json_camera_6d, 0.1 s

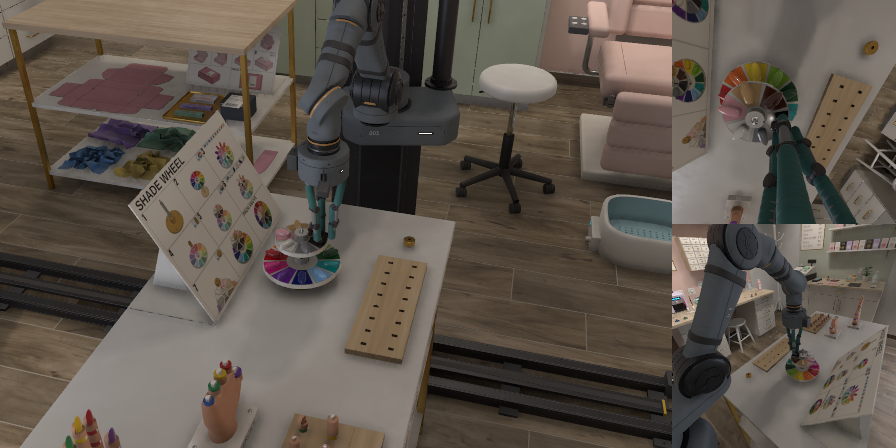R -26 16 1481, -1 82 57, 73 -39 57, 19. Base. Camera 985, 1 -82 -57
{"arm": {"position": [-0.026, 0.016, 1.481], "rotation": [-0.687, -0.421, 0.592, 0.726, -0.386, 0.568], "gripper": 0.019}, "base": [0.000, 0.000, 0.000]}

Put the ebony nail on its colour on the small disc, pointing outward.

{"arm": {"position": [-0.025, 0.017, 1.481], "rotation": [-0.668, -0.431, 0.607, 0.744, -0.375, 0.553], "gripper": 0.000}, "base": [0.000, 0.000, 0.000]}
